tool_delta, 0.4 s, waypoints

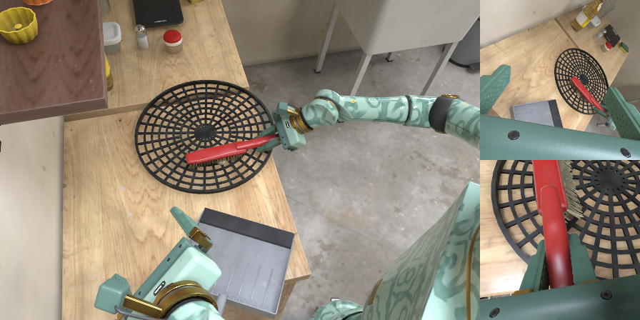R 74 896 639, -75 66 -7, -26 -19 95, 22. L -112 524 195, -44 53 72, 64 -38 67, 110. Camera 1817, 2 84 55, 100 -2 0

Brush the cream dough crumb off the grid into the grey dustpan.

R509456498501499500478 L500500500
